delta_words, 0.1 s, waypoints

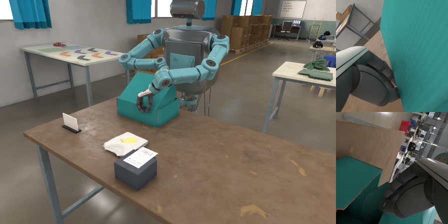R 12 443 1313, -29 47 -84, 95 1 -32, 7, tips 16 35 125, 21 57 126, 4 57 125. L -108 503 1115, -3 100 -4, 91 1 -42, 5, tips 15 -37 124, 21 -57 125, 4 -57 125. Base. Camera 1395, 1 42 91, 100 -3 0

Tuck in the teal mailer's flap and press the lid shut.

R up 1 tipaway 0 close 1t500500500i500499499m500501500 L up 1 close 1t500500500i501500501m500500501 B500500500
